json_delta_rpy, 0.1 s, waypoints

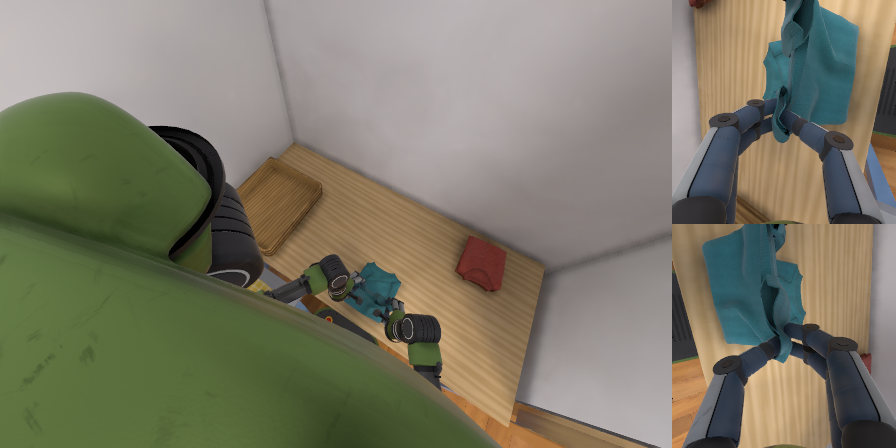R 278 -65 162, 52 30 -80, 84 -1 54, 0, tips 0 -4 142, 12 8 145, -12 9 144. L 279 67 162, 51 -31 -80, -84 1 -54, 0, tips 0 2 141, 12 -10 146, -12 -14 144. Base. Camera 83 35 1021, 38 25 -89, 55 -84 0

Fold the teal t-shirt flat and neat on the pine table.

{"right": {"position": {"x": 17.2, "y": 0.7, "z": -13.5}, "rotation": {"roll": -0.1, "pitch": 1.1, "yaw": -0.2}, "thumb": {"thumb_x": 0.0, "thumb_y": 12.8, "thumb_z": -7.5}, "index": {"index_x": 0.0, "index_y": -14.7, "index_z": -6.9}, "middle": {"middle_x": 0.0, "middle_y": -9.8, "middle_z": -4.9}}, "left": {"position": {"x": 17.7, "y": -0.2, "z": -13.5}, "rotation": {"roll": 0.0, "pitch": 3.6, "yaw": -0.5}, "thumb": {"thumb_x": 0.0, "thumb_y": -13.2, "thumb_z": -7.5}, "index": {"index_x": 0.0, "index_y": 17.9, "index_z": -8.2}, "middle": {"middle_x": 0.0, "middle_y": 10.8, "middle_z": -4.2}}, "base": {"forward": -0.5, "left": 0.2, "turn_left": 0.0}}
